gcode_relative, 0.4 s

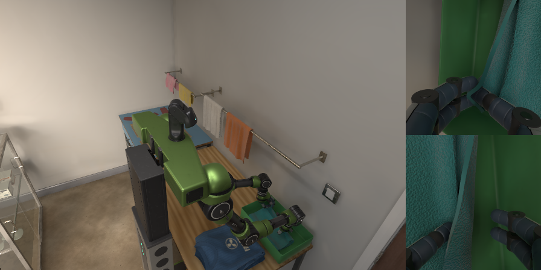R 667 -197 53, 47 25 -85, 88 -1 48, 41, tips 0 -30 145, 12 29 147, -12 27 147. L 681 -38 97, 57 -18 -80, -81 2 -59, 0, tips 0 5 145, 12 -4 147, -12 -4 147. Base. Camera -287 -760 1349, 43 73 -54, 87 -49 3

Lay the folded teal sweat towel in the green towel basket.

T1 G91 G1 X1.1 Y-14.2 Z1.3 A-0.9 B-1.0 C-0.6 S32.7
T1 M100 (thumb) 0.0 3.6 -0.6
T1 M100 (index) 0.0 -3.4 -0.6
T1 M100 (middle) 0.0 -2.7 -0.6
T2 G91 G1 X0.0 Y0.0 Z0.0 A0.0 B0.0 C0.0 S0.3
